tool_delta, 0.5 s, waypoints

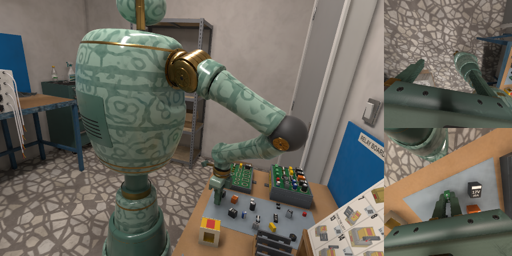R 145 536 691, 1 100 -1, 51 0 86, 12. L -306 115 1308, 0 100 -1, 77 -1 -64, 110. Base. Camera 554, 2 32 95, 100 -7 0

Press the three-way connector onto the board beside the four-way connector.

R510539449500500524488 L500500500 B500500500
